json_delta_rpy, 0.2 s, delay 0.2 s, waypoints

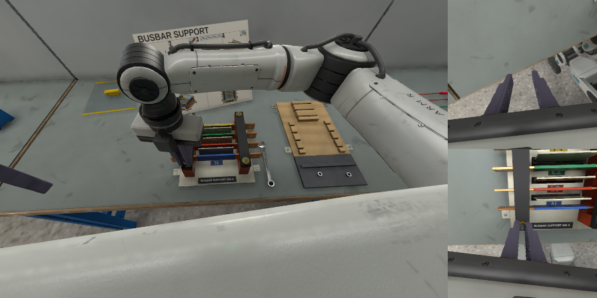R 353 70 84, 0 0 -100, -25 -97 0, 12. L 310 390 141, 0 0 -100, -39 -92 0, 41. Base. Camera 138 -9 470, 52 -7 -85, -14 -99 0

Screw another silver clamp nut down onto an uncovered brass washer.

{"right": {"position": {"x": 0.2, "y": -0.8, "z": 0.4}, "rotation": {"roll": 0.0, "pitch": 0.0, "yaw": -27.5}, "grip": 0.05}, "left": {"position": {"x": 0.5, "y": -1.0, "z": -0.4}, "rotation": {"roll": 0.1, "pitch": 0.2, "yaw": 0.0}}, "base": {"forward": -0.1, "left": 0.0, "turn_left": 0.0}}
